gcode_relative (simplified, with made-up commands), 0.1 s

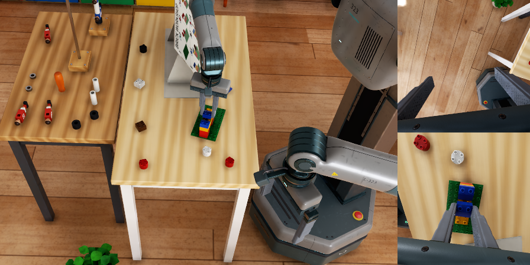R 514 -204 98, 0 0 -100, 73 -68 0, 31. L 635 370 403, 0 0 -100, 0 -100 0, 128. Base. Camera 1077 724 1365, -31 -53 -79, -89 44 5

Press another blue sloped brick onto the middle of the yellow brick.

T1 G91 G1 X0.8 Y1.0 Z-3.2 A0.0 B0.0 C0.0 S0.2
